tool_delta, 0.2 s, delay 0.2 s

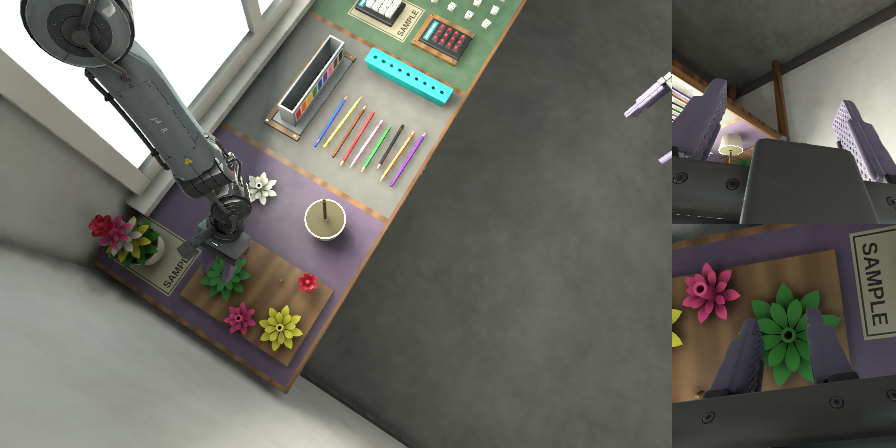R -241 879 141, -28 83 -48, -86 0 51, 38. L 563 669 351, -24 94 -24, 29 -17 -94, 94. Base. Camera 957, 1 96 27, 100 -1 0

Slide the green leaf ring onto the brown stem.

R498500504500500500500 L500500500 B500500500
